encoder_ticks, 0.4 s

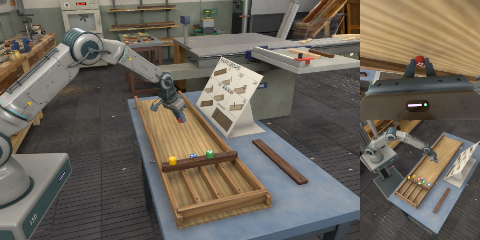R joints -38 49 7 78 -10 28 7, 588 479 914, 32 30 -90, -67 74 0, 25. Torso joints 519. Base. Camera 604 -629 1419, -2 91 -42, 100 0 -3
1618,2604,2129,2932,1931,2367,2127,25,519,0,0,2048

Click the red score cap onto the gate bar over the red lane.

1696,2494,2104,3098,1952,2312,2142,0,519,0,0,2048
